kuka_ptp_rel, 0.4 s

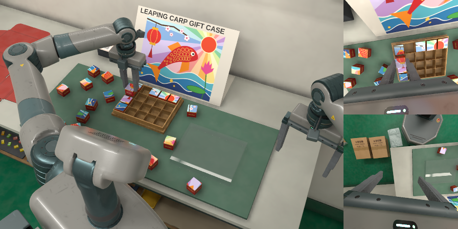R joints 104 35 -84 102 -75 101 -118, 579 -160 1051, 0 0 -100, -12 99 0, 128. L joints 83 75 -81 101 88 -92 -134, 532 530 883, 0 0 -100, 34 -94 0, 35. Torso joints 629. Base. Camera -91 -339 1921, 46 47 -75, 71 -70 -1

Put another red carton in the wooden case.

L: PTP_REL {A1 0.49, A2 -0.18, A3 -3.81, A4 -0.42, A5 -0.38, A6 3.16, A7 -0.09}
L: GRIP(49.3)
